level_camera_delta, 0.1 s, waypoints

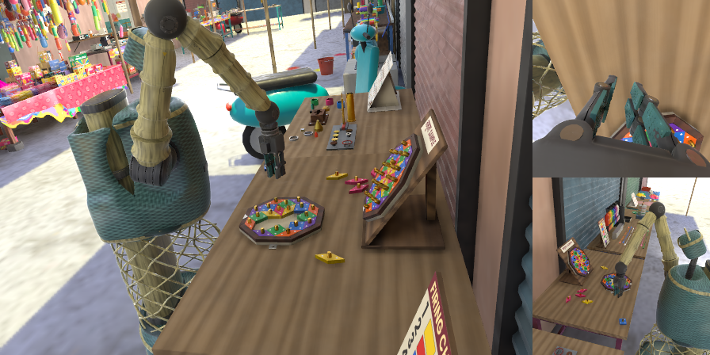R -58 630 1435, 0 100 -1, 78 0 -63, 26. Base. Camera 707, -6 41 91, 99 15 0

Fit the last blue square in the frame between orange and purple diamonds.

R489501578501494501500 B500500500
